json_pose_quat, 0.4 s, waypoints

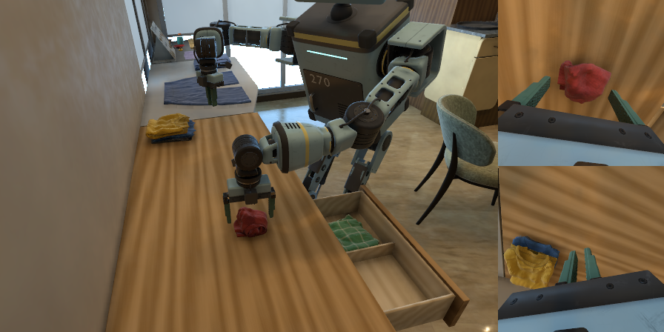R 427 -329 991, 0 0 -100, -8 100 0, 15. L 649 162 851, 0 0 -100, -86 51 0, 110. Base. Camera 1054 675 1445, -52 -65 -55, -77 64 -4
{"right": {"position": [0.427, -0.329, 0.991], "rotation": [0.002, 0.042, -0.999, -0.001], "gripper": 0.015}, "left": {"position": [0.649, 0.162, 0.851], "rotation": [0.001, 0.493, -0.870, 0.000], "gripper": 0.110}, "base": [0.000, 0.000, 0.000]}

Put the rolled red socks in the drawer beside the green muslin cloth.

{"left": {"position": [0.649, 0.161, 0.814], "rotation": [0.000, 0.493, -0.870, 0.001]}}
